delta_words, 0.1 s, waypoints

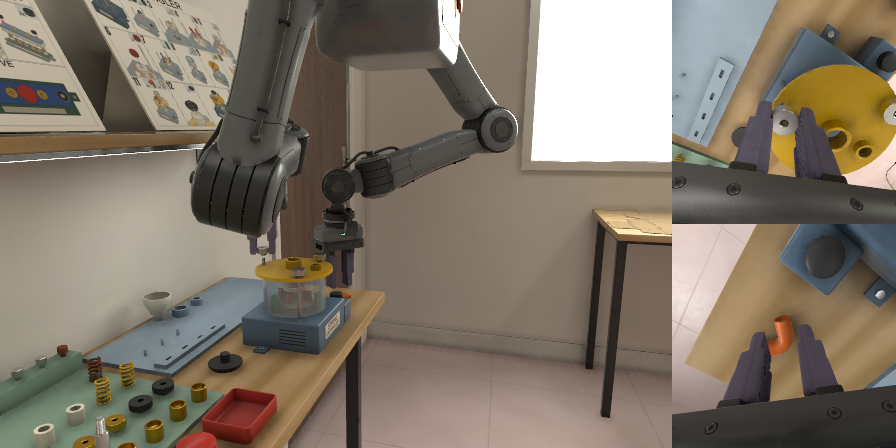R 3 324 1041, 0 100 0, -89 0 -46, 28. L -139 216 911, 1 100 0, 100 -1 2, 24. Base. Camera 383, 0 19 98, 100 1 0

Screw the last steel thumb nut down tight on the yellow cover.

R left 1 L down 9 near 1 tipaway 0 close 24 B500500500
